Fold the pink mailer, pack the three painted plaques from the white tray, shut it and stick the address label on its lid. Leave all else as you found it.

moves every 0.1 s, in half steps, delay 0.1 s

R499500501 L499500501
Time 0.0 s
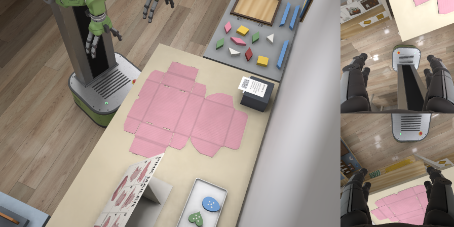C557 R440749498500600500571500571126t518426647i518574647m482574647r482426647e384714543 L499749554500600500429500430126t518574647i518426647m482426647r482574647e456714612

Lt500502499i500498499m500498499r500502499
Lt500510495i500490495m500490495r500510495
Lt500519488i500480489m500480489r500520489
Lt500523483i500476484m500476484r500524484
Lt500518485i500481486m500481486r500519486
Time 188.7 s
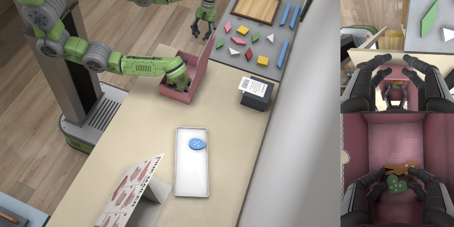C557 R525786472516592537592500461051t519466646i518533647m482530646r482470646e439731464 L550765532492598481592500462024t518520646i518480647m482480647r482519647e482724555

Rm500480493r500521492
Rm500481494r500520493
R498498501m500483495r500518494
Rm500485496r500516496
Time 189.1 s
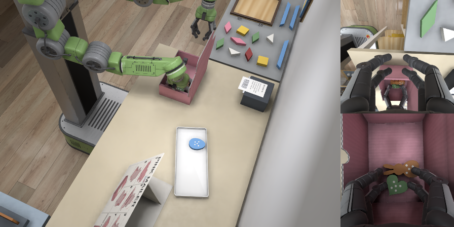C557 R525786472516592537592500461061t519461646i518539647m482530645r482470645e439731464 L550765532492598481592500462024t518520646i518480647m482480647r482519647e482724555

Rm500486496r500515496
Rm500488497r500513497
Rm500489498r500511498
Rm500491499r500509499
Rm500493499r500508499
Rm500494499r500506499
Rm500496500r500505500
Rm500497500r500503500
Rm500499500r500501500
Rm500500501r500499500
Rm500501500r500498500
Rm500503500r500497500
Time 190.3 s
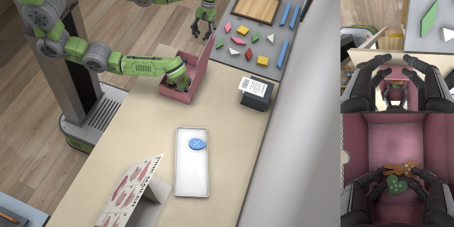C557 R525786472516592537592500461061t519461646i518539647m482532646r482468646e439731464 L550765532492598481592500462024t518520646i518480647m482480647r482519647e482724555

Rm500504500r500497500
Rm500505501r500495501
Rm500505501r500495501
Rm500505500
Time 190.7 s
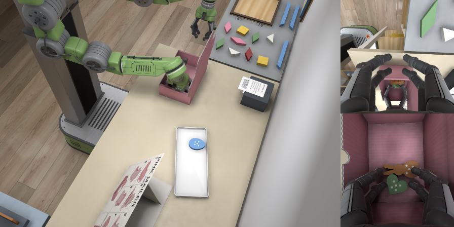C557 R525786472516592537592500461061t519461646i518539647m482535646r482465646e439731464 L550765532492598481592500462024t518520646i518480647m482480647r482519647e482724555

Rm500505500r500497500
Rm500504500
R497498499m500501500
R497496499r500498500
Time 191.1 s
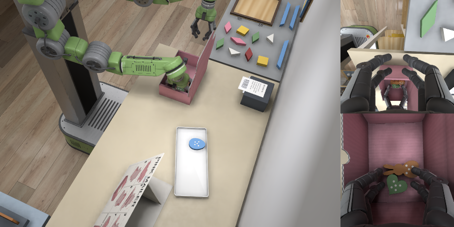C557 R525786472516592537592500461061t519461646i518539647m482540646r482461647e439731464 L550765532492598481592500462024t518520646i518480647m482480647r482519647e482724555

Rr500499500
R498498501
hold
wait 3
R497486499t500498500i500502500m500501500r500499500
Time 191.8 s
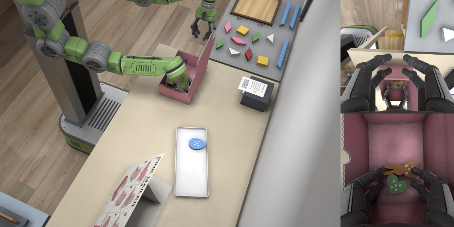C557 R525786472516592537592500461061t519461646i518539647m482540646r482460647e439731464 L550765532492598481592500462024t518520646i518480647m482480647r482519647e482724555

R497470499
R496448496t500499500
R494428492
R493416486
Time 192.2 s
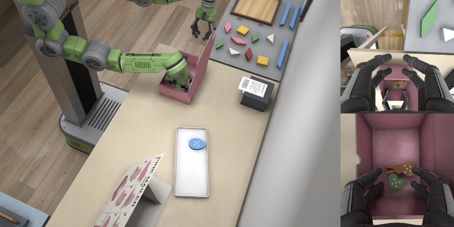C557 R525777472516592537592500460065t519460646i518540646m482541646r482460647e439728464 L550765532492598481592500462024t518520646i518480647m482480647r482519647e482724555

R488414477500502500500
R472428454502512499500e482478487
R457448428501524497500e464506482 Le502498499
R451472408501538493500
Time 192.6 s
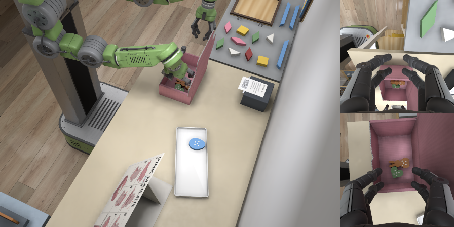C557 R521760464520591536589499454065t519460646i518540646m482541646r482460647e437721462 L550765532491598481592501462024t518520646i518480647m482480647r482519647e482724555

R453490398501550493500
R468504393500558496500
R490512391500558496500
R518516394501558497500
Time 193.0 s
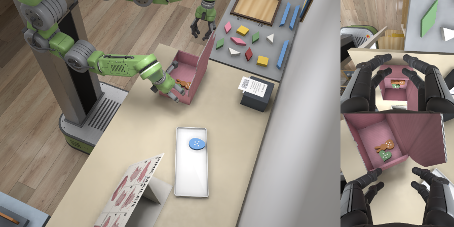C557 R514759441536590525565495424065t519460646i518540646m482541646r482460647e426725459 L550764532492598481592500462024t518520646i518480647m482480647r482519647e482724555

R539516400502558499500
R554512403501558502500
R563508408502560504500
R570506413503560505500
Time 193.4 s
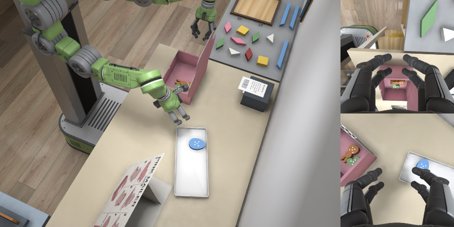C557 R526762416543590508522498402065t519460646i518541646m482541646r482460647e435724451 L550765531492598481592500462024t518520646i518480647m482480647r482519647e482724555

R573508418503556505500
R568524425500538504500
R556540438498520501500
R531530464497510499500
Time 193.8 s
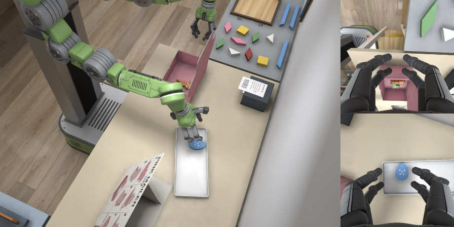C557 R539766401540592499494501400065t519460646i518541646m482541646r482460647e447719444 L550765532492598481592500462024t518520646i518480647m482480647r482519647e482724555

R510508488
hold
hold
hold
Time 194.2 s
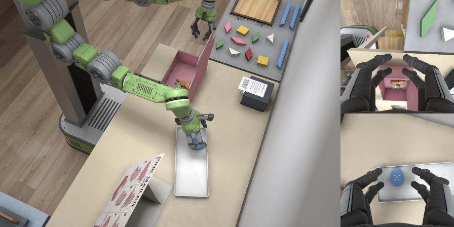C557 R542769398540592497491500400065t519460646i518541646m482541646r482460647e451718441 L550765532492598481592500462024t518520646i518480647m482480647r482519647e481724555

hold
R500502500
hold
hold
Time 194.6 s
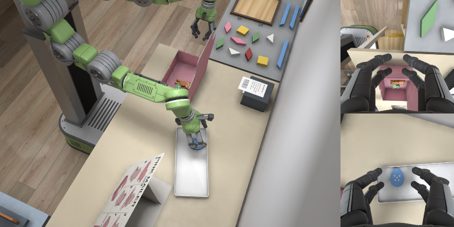C557 R542769398540592497491500400065t519460646i518541646m482541646r482460647e451718441 L550765531492598481592501462024t518520646i518480647m482480647r482519647e482724555

R497498504
hold
hold
R503522501t500499500r500499500
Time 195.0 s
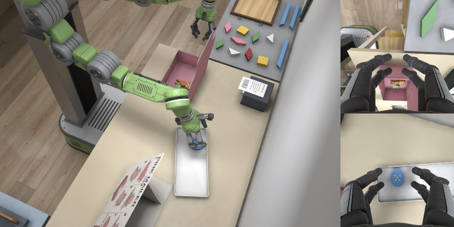C557 R542769399540592496491500400065t519460646i518541646m482541646r482460647e451719441 L550765532492598481592500462024t518520646i518480647m482480647r482519647e482724555

R507544501
R507550501
R507546501
R503544501
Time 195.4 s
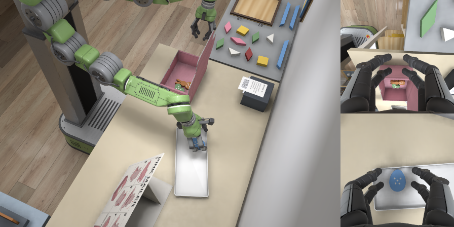C557 R544778399540592497491500400065t519459646i518541646m482541646r482459647e452721441 L550765531492598481592500462024t518520646i518480647m482480647r482519647e482724555

R500538500
R498526501
R498512501
R496504502
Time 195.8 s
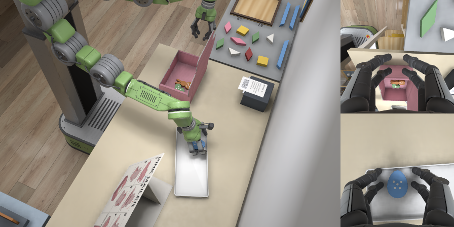C557 R544785398540592497491500400065t519459646i518541646m482541646r482459647e453723441 L550765531492598481592500462024t518520646i518480647m482480647r482519647e482724555

Rm500501500
hold
hold
Rt500506500i500494500m500494500r500506500
Rt500511500i500489500m500489500r500511500
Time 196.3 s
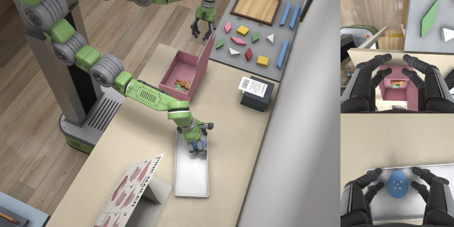C557 R544786399540591496491500400065t519459646i518540646m482541646r482459646e453723441 L550765532492598481592500462024t518520646i518480647m482480647r482519647e482724555

Rt500512500i500488500m500488500r500512500
Rt500506500i500494500m500489500r500512500
Rt500504499i500494499m500494499r500506499
R498504501t500507498i500488497m500488497r500512497
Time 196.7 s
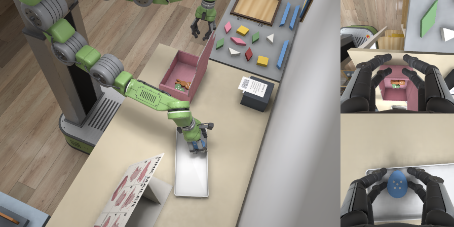C557 R544785399540591496491500400043t519470647i518530647m482532646r482468647e453723441 L550765532492598481592500462024t518520646i518480647m482480647r482519647e482724555

Rt500512497i500482495m500481495r500519495
Rt500511497i500484495m500480495r500520495
Ri500491497
R496502502t500492503i500512504m500496501r500505501
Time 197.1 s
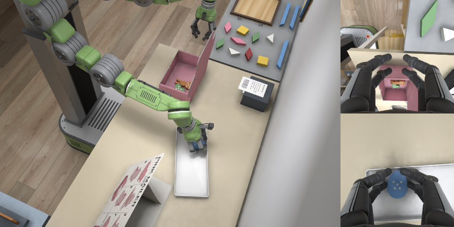C557 R544786398540592496491500400014t519482643i518512642m482530646r482469646e453723441 L550765532492598481592500462024t518520646i518480647m482480647r482519647e482724555

Rm500495501
Rt500492503m500494501r500506501
Rm500492500r500508500
Rm500491499
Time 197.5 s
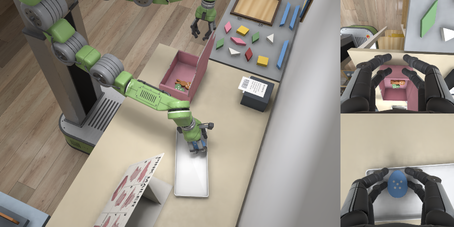C557 R544785399540591496491500400036t519474647i518526646m482531648r482469648e453723441 L550765532492598481592500462024t518520646i518480647m482480647r482519647e482724555

Rm500490499r500509499
Rm500489499r500510499
Rm500488498r500511498
Rr500512498
Rm500487497r500513497
Rm500486497r500514497
Rm500485497
R490488507r500515497
R480458519m500484496r500516496
R465432538500498500500m500483496r500517496
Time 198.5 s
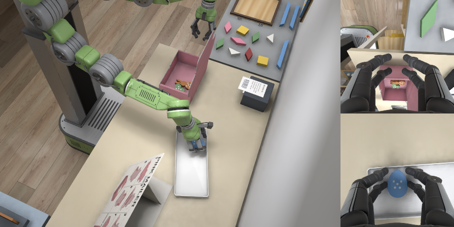C557 R543784399540592496491500400036t519474647i518526646m482531648r482469648e452723441 L550765531492598481592501462024t518520646i518480647m482480647r482519647e482724555

R442430563500494500500m500482495
R426440580500490500500r500518495
R423450586500484500500m500481495r500519495
R425458592502482499500m500480495r500520495
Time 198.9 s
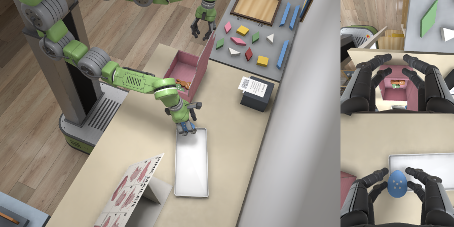C557 R530770413541591497497499400036t519474647i518526646m482530647r482469647e440725450 L550765532492598481592501462024t518520646i518480647m482480647r482519647e482724555

R432460595503482501500m500480494r500520494
R443460600501480502500m500479494r500521494
R459456606501480502500m500478493r500522493
R482458610504482503500
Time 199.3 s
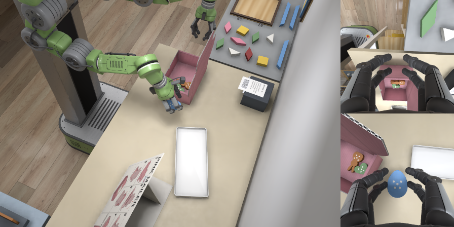C557 R517761435542591503510498401036t519474647i518526646m482530647r482470647e423725461 L550765532491598481592501462024t518520646i518480647m482480647r482519647e482724555

R510464614504482503500m500477493r500523493
R532478616502480504500m500476493r500524493
R543492615501480502500m500476492
R544506614503482501500m500475492r500525492
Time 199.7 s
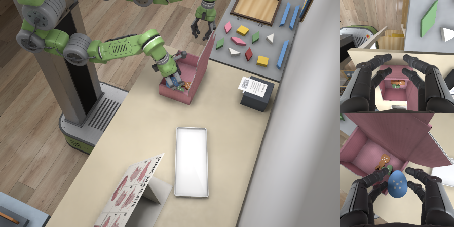C557 R520755460540591509524499403036t519474647i518526646m482530647r482470647e423724466 L550765532492598481592500462024t518520646i518480647m482480647r482519647e482724555

R544516614503482501500r500526492
R541532607502484499500m500474491
R538550597502488499500m500473491r500527491
R527546571r500528491
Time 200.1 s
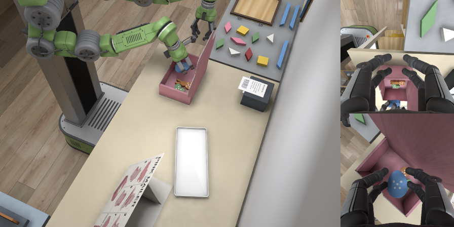C557 R530761484537592514535500406036t519474647i518526646m482530647r482470647e431723471 L550765532492598481592500462024t518520646i518480647m482480647r482519647e482724555

R512522532m500472490r500528490
Rr500529490
Rm500471490r500530490
hold
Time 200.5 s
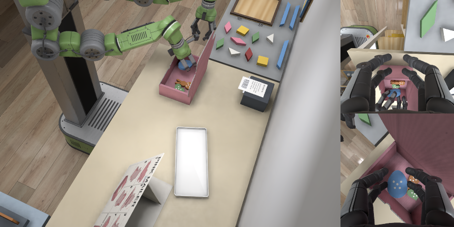C557 R533766490537592515537500407036t519474647i518526646m482530647r482470647e435725474 L550765532492598481592500462024t518520646i518480647m482480647r482519647e482724555

R498498501m500470489r500531489
hold
R498496501m500469489r500532489
Rm500468488r500533488
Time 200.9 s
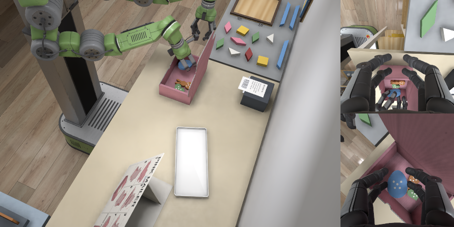C557 R533765490537592515537500407036t519474647i518526646m482530647r482470647e434725474 L550765532492598481592500462024t518520646i518480647m482480647r482519647e482724555

hold
Rm500467488r500534487
Rm500467487
R498504501m500466487r500535486
R504526503
R509550504500498500500m500465486r500536486
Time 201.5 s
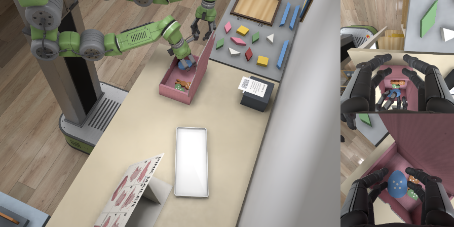C557 R533766491538591515537500407036t519474647i518526646m482530647r482470647e434725474 L550765532492598481592500462024t518520646i518480647m482480647r482519647e482724555

R512562505
R512562505m500464485r500537485
R506554504
R501546502m500463485r500538484
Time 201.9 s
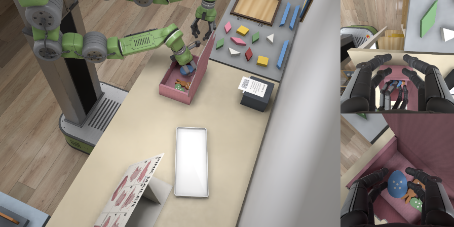C557 R536778492537592515538500407036t519474647i518526646m482530647r482470647e436729474 L550765532492598481592500462024t518520646i518480647m482480647r482519647e482724555

R497530499
R497516499m500462484r500539484
R497506499r500540483
Rm500461483
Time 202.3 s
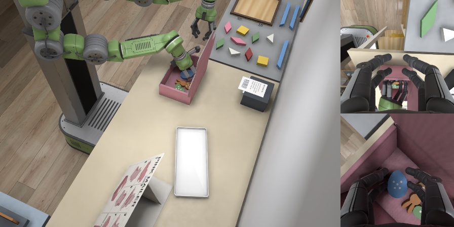C557 R537785492537592515538500407036t519474647i518526646m482530647r482470647e436731474 L550765532492598481592500462024t518520646i518480647m482480647r482519647e482724555

hold
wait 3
R496500497
hold
hold
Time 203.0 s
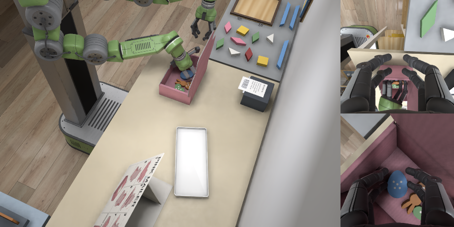C557 R536786492537592515538500407036t519474647i518526646m482530647r482470647e436731474 L550765532492598481592500462024t518520646i518480647m482480647r482519647e482724555

hold
Rt500494500i500507500m500466486r500534486
Rt500488500i500512501m500472489r500528489
Rt500487500i500513500m500476490r500525490
Rt500492500i500509500m500478491r500523491
Rm500479492r500522492
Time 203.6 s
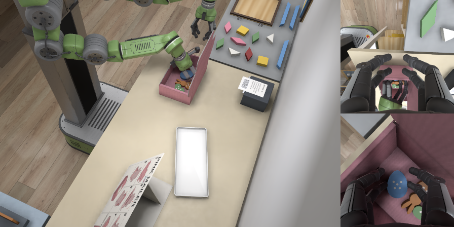C557 R536786492537592515538500407056t519463647i518536647m482530646r482470646e436731474 L550765532492598481592500462024t518520646i518480647m482480647r482519647e482724555

Rm500481493r500520493
Rm500482494r500518494
Rm500484495r500516495
Rm500485496r500514496
Rm500487497r500512496
Rm500489498r500511497
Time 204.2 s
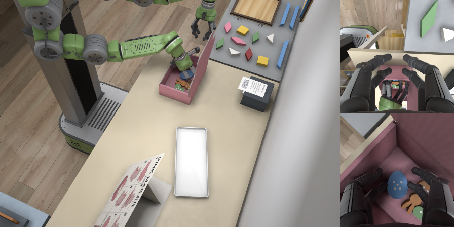C557 R536786492537592515538500407063t519460647i518540646m482531645r482470645e436732474 L550765532492598481592500462024t518520646i518480647m482480647r482519647e482724555

Rm500491498r500509498
Rm500492499r500508499
Rm500494499r500506499
Rm500496500r500504500
Rm500497500r500503500
Rm500499501r500501501
Rm500500501r500500501
Rm500502501r500498501
Rm500503500r500497500
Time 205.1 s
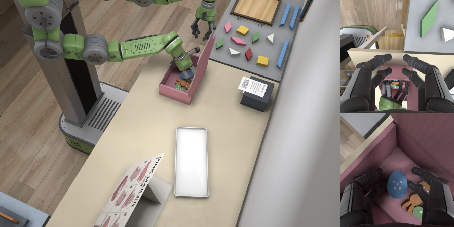C557 R536786492537592515537500407063t519460647i518540646m482532646r482468646e436731474 L550765532492598481592500462024t518520646i518480647m482480647r482519647e482724555

Rm500504500r500496500
Rm500505500r500494500
Rm500506500
Rm500506500r500496500
Rm500505501
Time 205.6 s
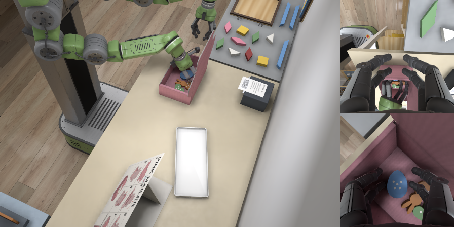C557 R536786492537592515537500407063t519460647i518540646m482536646r482462646e436731474 L550765532492598481592500462024t518520646i518480647m482480647r482519647e482724555

R497498499m500504501
hold
R497496499m500502500
hold
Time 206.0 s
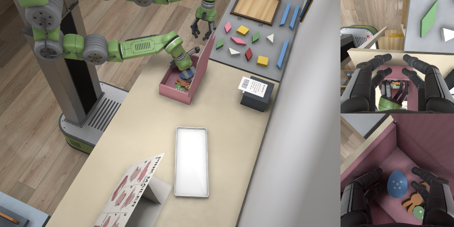C557 R536786492537592515537500407063t519460647i518540646m482541647r482460646e436731474 L550765532492598481592500462024t518520646i518480647m482480647r482519647e482724555

Rm500500499
Rm500498500
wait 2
R497486499t500506500i500494500m500495500r500506500
R497470499t500511500i500489500m500490500r500511500
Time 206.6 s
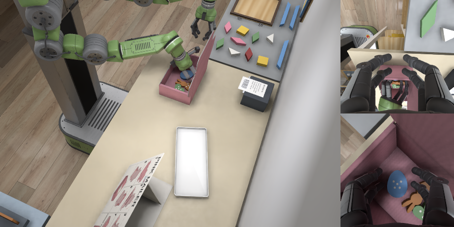C557 R536785492537592515538500407063t519460647i518540646m482540647r482460646e436731474 L550765532492598481592500462024t518520646i518480647m482480647r482519647e482724555

R495448498t500512500i500488500m500488500r500512500
R489428496t500512500i500488500m500488500r500512500
R483414493t500506500i500489500m500488500r500511500
R478414487t500506500i500495500m500494500r500505500e498478496
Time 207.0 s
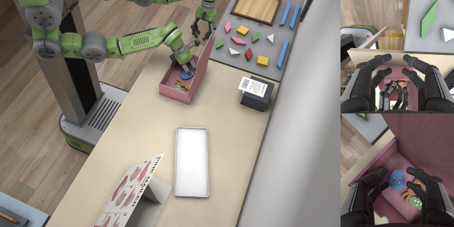C557 R535772491538591515537500407035t519475647i518526647m482527647r482474646e435728474 L550765532492598481592500462024t518520646i518480647m482480647r482519647e482724555

R468432458t500504500i500495500m500495500r500505500e489498488 Le502498499
R459458424499502503500t500505499i500495499m500495499r500504499
R456484404499508507500t500502500i500498500m500498500r500502500
R454502396498516510500m500499500
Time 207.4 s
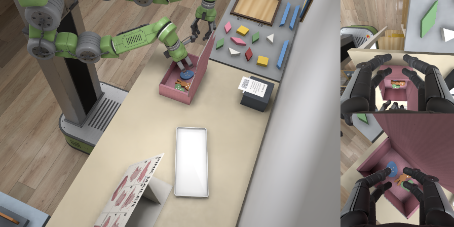C557 R528760480537592514536500407023t519480646i518520646m482520647r482480646e431726471 L550765532491598481592501462024t518520646i518480647m482480647r482519647e482724555

R457510394497518508500
R461512392498518505500
R466514389497520499500
R474514387498520492500
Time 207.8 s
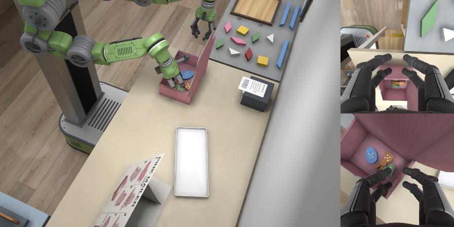C557 R519762456535593509523501403023t519480647i518520647m482520647r482480646e426726466 L550765532492598481592500462024t518520646i518480647m482480647r482519647e482724555

R483518387496520484500
R493520389495520478500
R514526394493520472500
R535534406489518470500
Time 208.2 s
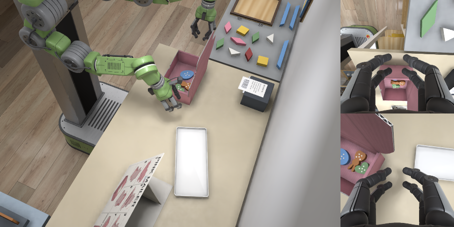C557 R518766432548588502509497400023t519480647i518520647m482520647r482480646e420730463 L550765532492598481592500462024t518520646i518480647m482480647r482519647e482724555

R550552434487516471500
R554564461490514476500
R535544485493508486500
R512514496
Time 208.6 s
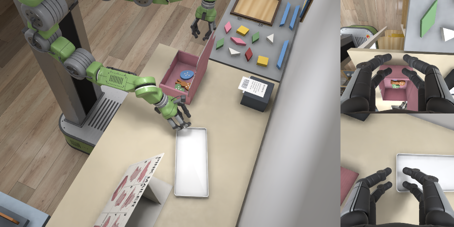C557 R529777418562578491497491400023t519480647i518520647m482520647r482480646e422738461 L550765531492598481592500462024t518520646i518480647m482480647r482519647e482724555

R499500503498500496500
hold
hold
hold
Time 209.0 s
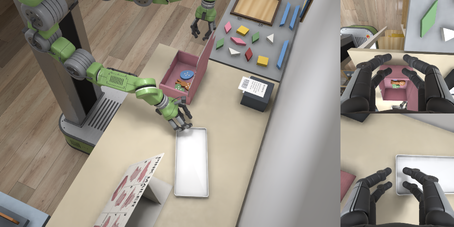C557 R529778418564576490496490401023t519480647i518520647m482520647r482480646e421739461 L550765532492598481592500462024t518520646i518480647m482480647r482519647e482724555

hold
R500500500
R501500502
hold
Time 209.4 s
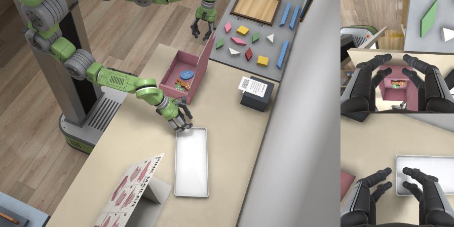C557 R530778418564576490496490401023t519480647i518520647m482520647r482480646e422739461 L550765532492598481592500462024t518520646i518480647m482480647r482519647e482724555

R498498501
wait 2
R498512501
R498524501
R498528501
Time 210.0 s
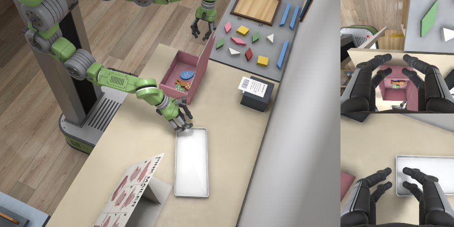C557 R530779419564576490496490401023t519480647i518520647m482520647r482480646e422739461 L550765532492598481592500462024t518520646i518480647m482480647r482519647e482724555

R497524499
R497518499
R498510501
hold
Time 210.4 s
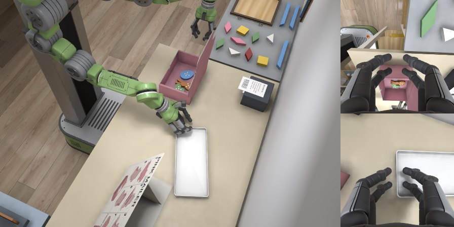C557 R530785418564576490496490401023t519480647i518520647m482520647r482480646e421741461 L550765532492598481592500462024t518520646i518480647m482480647r482519647e482724555

hold
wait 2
Rt500505500i500495500m500495500r500505500
hold
Rt500506500i500495500m500494500
